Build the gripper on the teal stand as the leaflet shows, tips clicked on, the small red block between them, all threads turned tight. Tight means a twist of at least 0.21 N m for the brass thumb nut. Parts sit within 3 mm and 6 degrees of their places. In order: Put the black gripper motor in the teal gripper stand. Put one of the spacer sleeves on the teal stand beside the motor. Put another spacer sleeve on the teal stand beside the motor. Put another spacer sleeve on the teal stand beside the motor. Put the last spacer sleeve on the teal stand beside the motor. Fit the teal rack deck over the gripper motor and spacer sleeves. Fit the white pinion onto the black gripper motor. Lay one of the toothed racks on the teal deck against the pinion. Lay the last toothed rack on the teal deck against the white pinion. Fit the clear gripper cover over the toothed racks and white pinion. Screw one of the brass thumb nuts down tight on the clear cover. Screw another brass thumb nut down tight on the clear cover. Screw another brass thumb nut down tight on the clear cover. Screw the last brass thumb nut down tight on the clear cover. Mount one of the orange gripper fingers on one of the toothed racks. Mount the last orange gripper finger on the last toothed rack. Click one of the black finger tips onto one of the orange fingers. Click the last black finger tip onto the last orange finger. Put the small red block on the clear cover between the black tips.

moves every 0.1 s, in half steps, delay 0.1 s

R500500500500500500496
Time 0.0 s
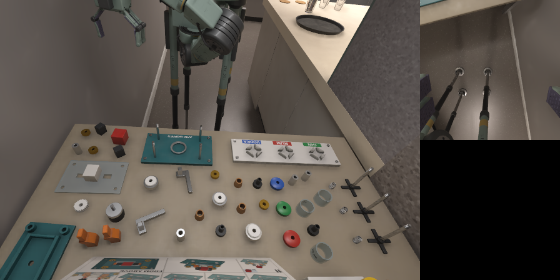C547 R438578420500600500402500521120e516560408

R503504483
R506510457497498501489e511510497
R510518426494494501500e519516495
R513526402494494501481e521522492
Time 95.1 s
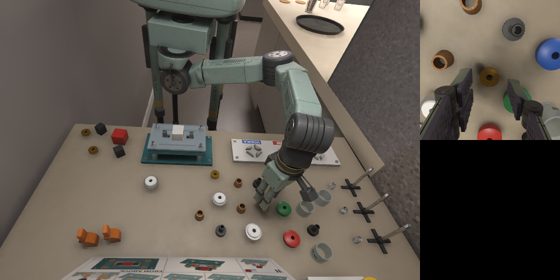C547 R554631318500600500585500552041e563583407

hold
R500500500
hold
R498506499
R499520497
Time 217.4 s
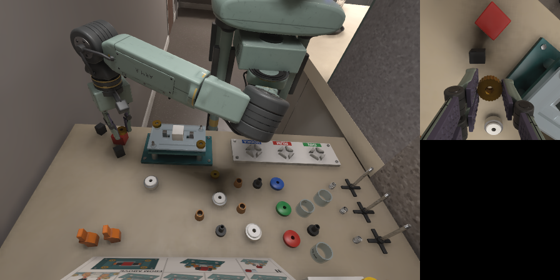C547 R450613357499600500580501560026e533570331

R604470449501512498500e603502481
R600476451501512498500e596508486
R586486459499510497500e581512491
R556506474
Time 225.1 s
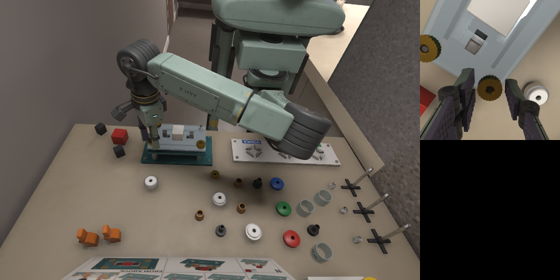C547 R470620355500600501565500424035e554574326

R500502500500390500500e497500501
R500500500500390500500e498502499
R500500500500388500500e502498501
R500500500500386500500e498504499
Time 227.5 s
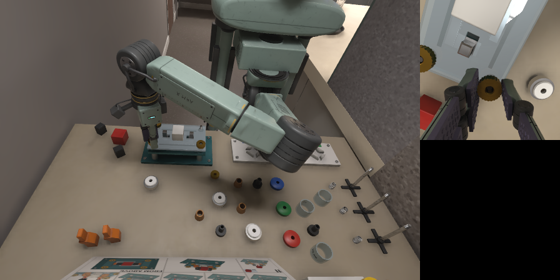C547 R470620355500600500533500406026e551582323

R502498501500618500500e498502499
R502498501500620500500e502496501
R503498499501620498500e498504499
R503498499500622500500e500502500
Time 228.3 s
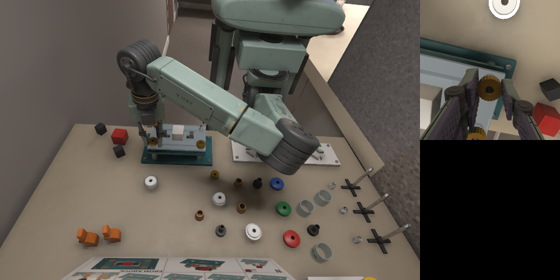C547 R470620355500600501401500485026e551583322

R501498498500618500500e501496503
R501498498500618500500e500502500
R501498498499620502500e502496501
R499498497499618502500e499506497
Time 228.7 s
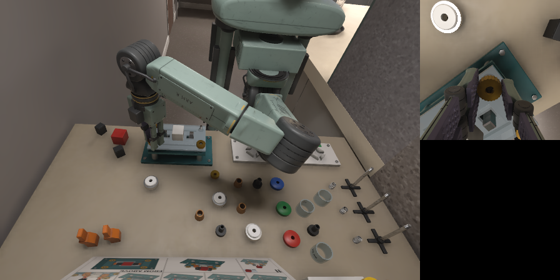C547 R470620355501600501426500567026e551583322

R499498497500618500500e497506498
R499498497500600500500e498504499
R498498499499578502510
R498498499499546502509
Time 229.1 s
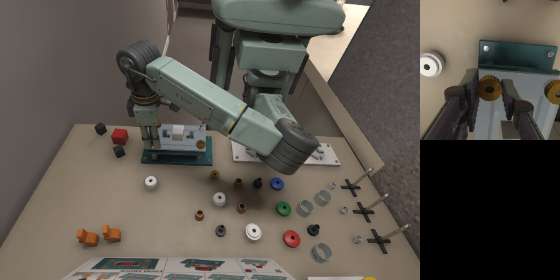C547 R470620355501600500498500600026e550583322

hold
R500500500
R500502500500494500500
R500502500500472500500
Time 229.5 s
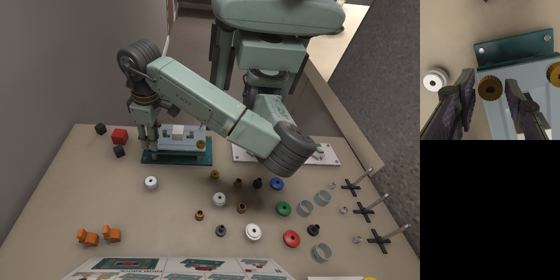C547 R470620355500600500518500598035e550585322

R500500500500446500500
R500498500500416500500e516460512
R500498500502398501500
R500500500500388500500
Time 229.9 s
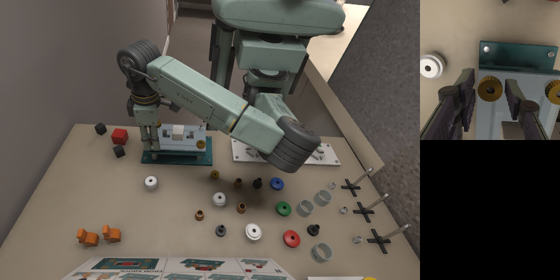C547 R470620355500600500482500598035e551580323

R500500500500388500500e508478510
R500500500500390500500
R500500500502390501500e503496502
R500498500500390500500e501500498
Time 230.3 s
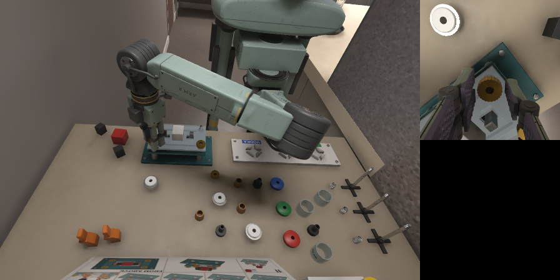C547 R470620355500600500415500553035e554573326

R500500500500390500500e499504497
R500500500500388500500e498504499
R500500500500388500500e502500501
R500500500500386500500e498504499
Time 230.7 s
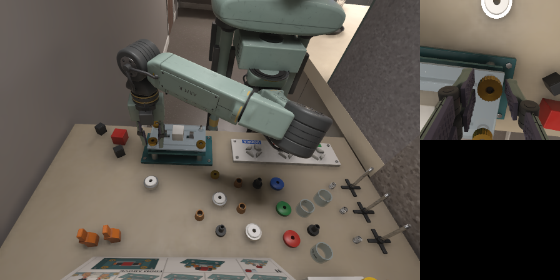C547 R470620355500600500403500475035e554574326

R500500500500388500500e500500500
R500500500500390500500e500500500
R501500498500390500500e498502499
R500500500500390500500e500500500
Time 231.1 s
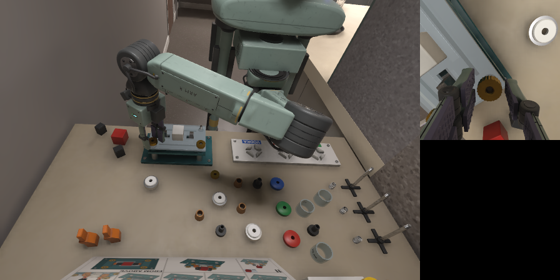C547 R470620355500600500453500412035e554574326

R500500500500390500500e498504499
R500500500500388500500e500500500
R500500500500388500500e498502499
R502500501501390498500e498502499
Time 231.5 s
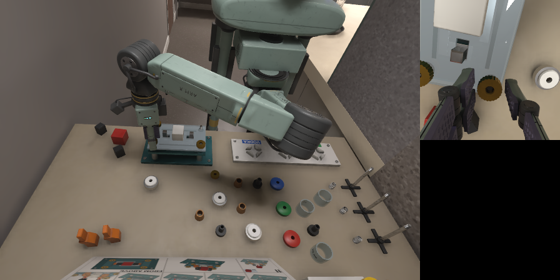C547 R470620355500600500533500405035e554574325

R502500501501388498500e499496502
R500500500500386500500e501494503
R500500500498388499500e502492504
R500500500500390500500e500502500
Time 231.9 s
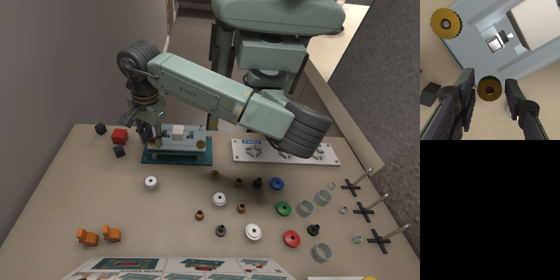C547 R470620355500600500591500459035e554573326

R498500499500388500500e500500500
R500500500500386500500e498502499
R500500500500390500483
R500500500500408500500e508472514
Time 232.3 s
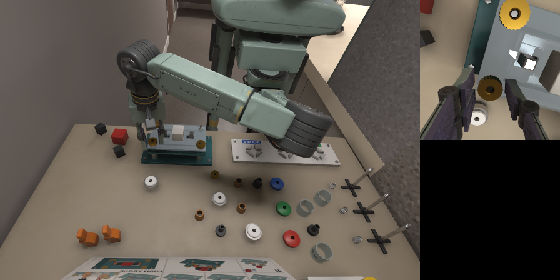C547 R470620355500600500592500540035e554573326

R500498500500430500500
R500500500500460500500
R498500499500486500500
hold
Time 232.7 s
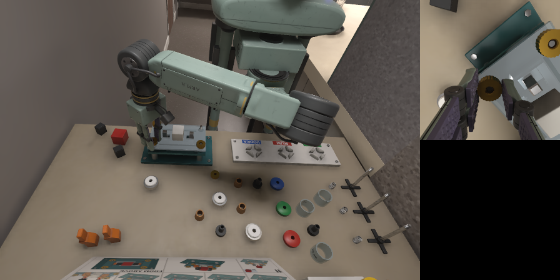C547 R470620355500600500560500580026e556568329

hold
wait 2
R500500500500528500500
R500500500500558500500
R500500500500584500500e487542480
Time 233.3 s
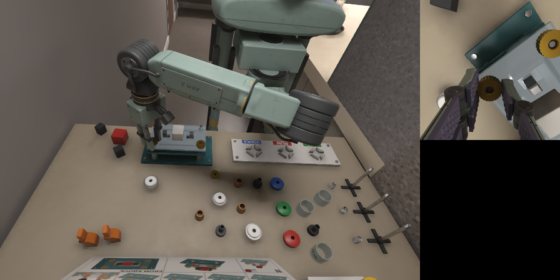C547 R470620355500600500565500576026e556569328

R500500500500600500500
R500500500500610500500
R500500500502612501500
R500500500502612501500e488532488
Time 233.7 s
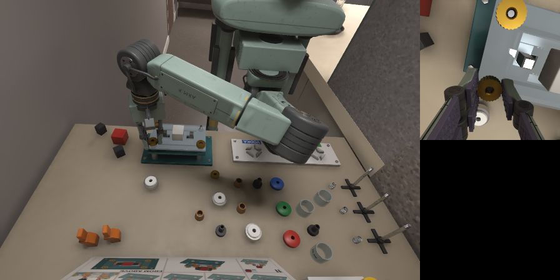C547 R470620355500600500599500517026e553578324

R500500500500610500500e493518493
R500500500500612500500e498504499
R500500500500610500500e500502500
R500500500500610500500e503494502
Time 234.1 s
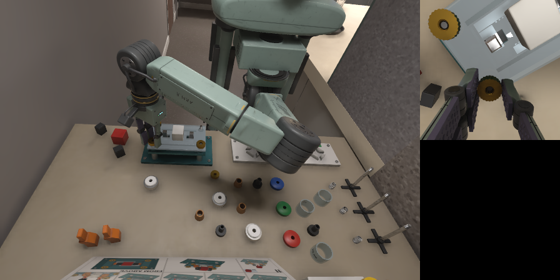C547 R470620355500600500579500439026e551582322

R500500500500610500500e499506497
R502500501500612500500e500500500
R502500501502614501500e498506499
R502500501500610500500e502498501
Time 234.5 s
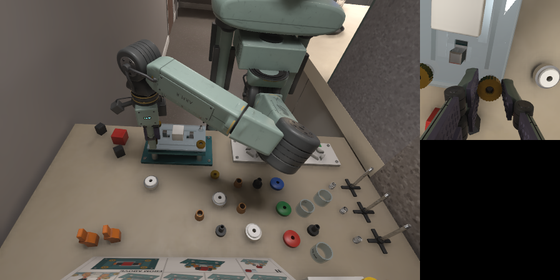C547 R470620355500600500510500400026e551582322

R502500501501612498500e500500500
R502500501501612498500e502496501
R502500501500612500500e498502499
R502500501500610500500e500500500
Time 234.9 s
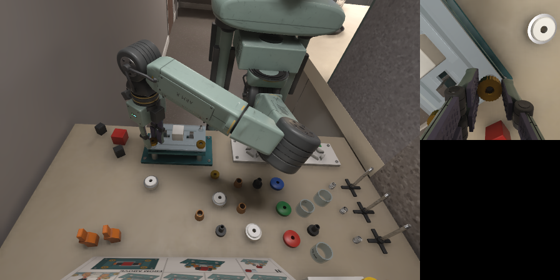C547 R470620355500600500434500425026e551582322

R502500501500610500500e503494502
R503500499500612500500e502498501
R503500499500610500500e500500500
R501500498500612500500e498504499
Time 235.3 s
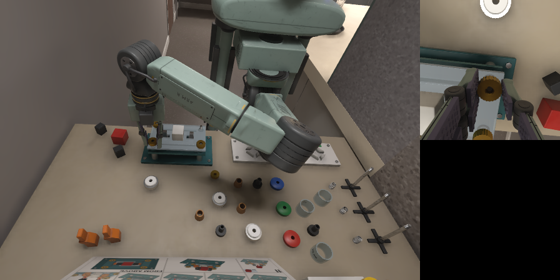C547 R470621355500600500400500496026e551582322

R501500498500612500500e497500501
R501500498500614500500e498504499
R501500498500610500500e502496501
R501500498500612500500e498504499
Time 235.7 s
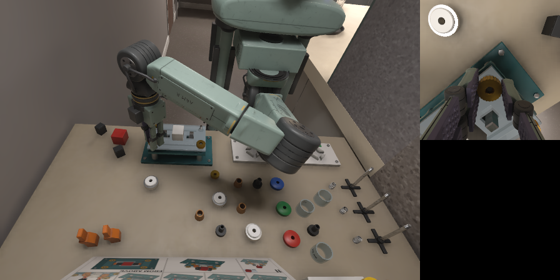C547 R470621355500600500429500571026e551583322

R501500498500610500500e493516496
R501500498500592500500e498504499
R501500498500574500510e502498501
R500500500500542500509
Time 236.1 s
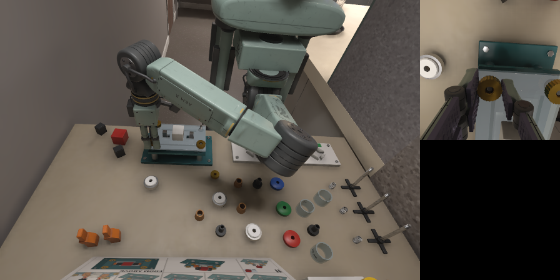C547 R470621355500600500499500600026e550584322

hold
hold
R500500500500494500500
R500500500500472500500
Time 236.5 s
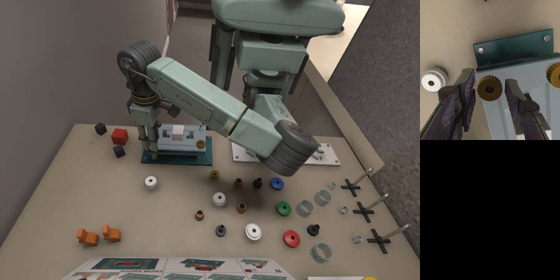C547 R470621355500600500517500599035e550584322

R500500500500444500500
R500500500500418500500
R500500500500400500500
R500500500500388500500
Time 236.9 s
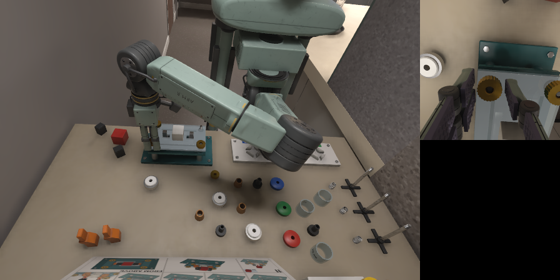C547 R470621355500600500481500598035e552580323

R500498500500388500500e510472511
R500500500500390500500e504488505
R500500500500390500500e500498500
R500500500500388500500e499504497
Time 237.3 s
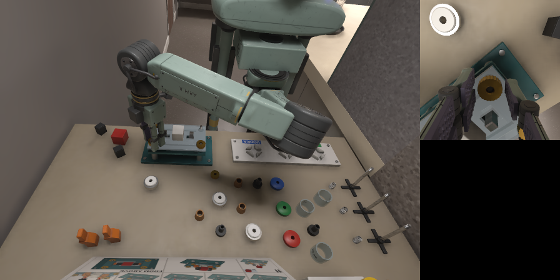C547 R470621355500600500415500553035e554574326

R500500500500388500500e500500500
R500500500500390500500e500502500
R500500500500388500500e500500500
R500500500500388500500e498502499
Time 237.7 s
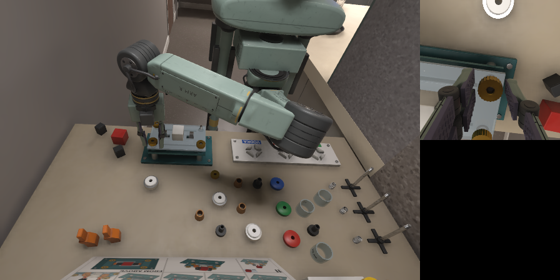C547 R470621355500600500403500474035e554574326

R500500500500388500500e498504499
R500500500500390500500e500500500
R500500500500390500500e498504499
R500500500500388500500e500500500
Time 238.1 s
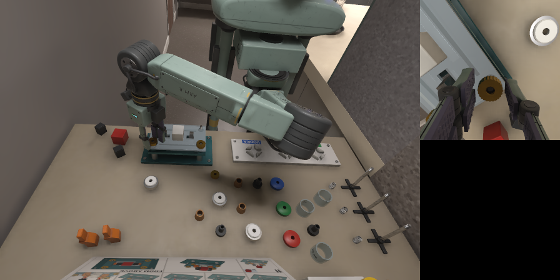C547 R470621355500600500453500412035e554574325

R500500500500388500500e500502500
R501498498500388500500e502492504
R500500500500390500500e501494503
R500500500500388500500e498502499
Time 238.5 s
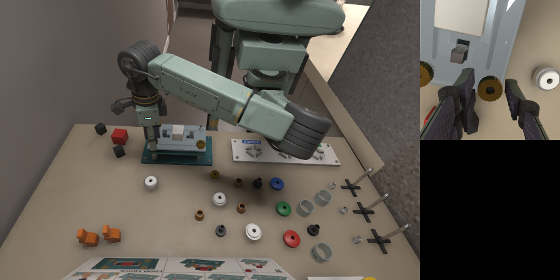C547 R470621355500600500533500406035e554574326

R500500500500390500500e499498502
R500500500501390498500e498502499
R500500500500388500500e498502499
R500500500500388500500e498502499
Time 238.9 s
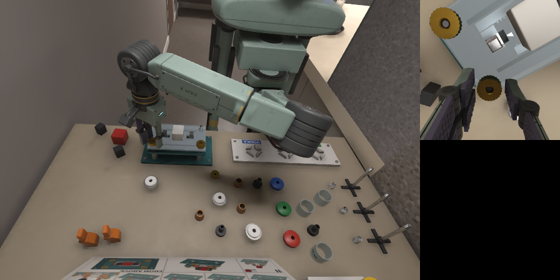C547 R470620355500600500591500459035e554573326

R500500500500388500500e498502499
R500500500500390500500e501496503
R500500500500390500483
R500500500501406498500e508470514
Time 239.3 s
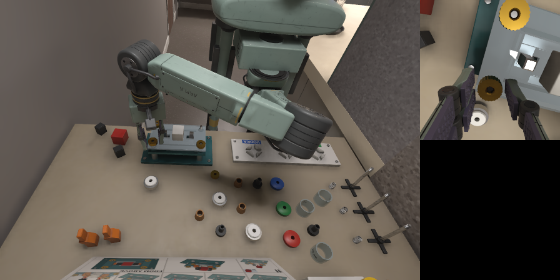C547 R470621355500600500592500539035e554574326

R500500500501426498500e500498500
R500500500500458500500e495514492
hold
hold
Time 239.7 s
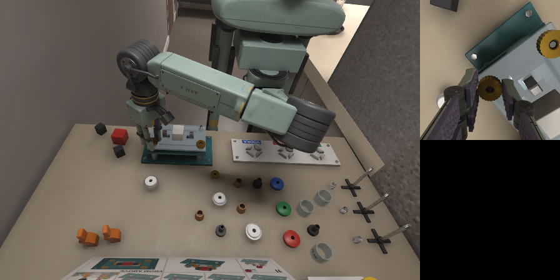C547 R470620355500600500559499581027e555571327

hold
hold
hold
R500500500500528500500
R500502500500558500500
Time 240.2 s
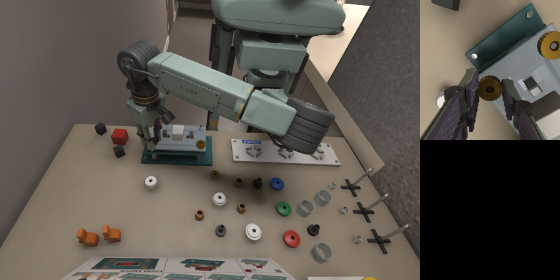C547 R470620355500600500560500580026e555572326

R500502500500584500500e487542483
R500502500500600500500
R500502500500610500500
R500502500502610501500e493522493
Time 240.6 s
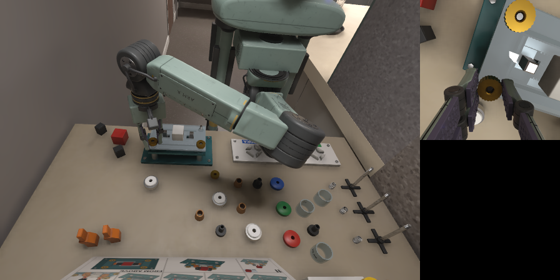C547 R470620355500600500596500528026e552579324

R500502500502614501500
R500502500500612500500e501502498
R500502500500612500500e502496501
R500502500500610500500e503494502
